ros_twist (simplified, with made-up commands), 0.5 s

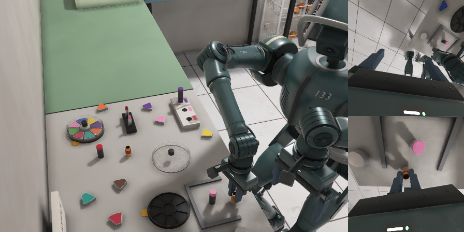R 431 73 32, 0 0 -100, 0 -100 0, 19. L 454 276 259, 0 0 -100, 0 -100 0, 110. Base. Camera 966 578 938, -41 -65 -64, -85 53 0

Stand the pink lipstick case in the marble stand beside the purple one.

right_twist: {linear: {x: -0.028, y: -0.122, z: 0.116}, angular: {x: 0.00, y: 0.00, z: 0.00}}
right_gripper: {position: 0.009}
left_twist: {linear: {x: 0.000, y: 0.000, z: 0.000}, angular: {x: 0.00, y: 0.00, z: 0.00}}
left_gripper: {position: 0.110}
cmd_vel: {linear: {x: 0.000, y: 0.000}, angular: {z: 0.000}}
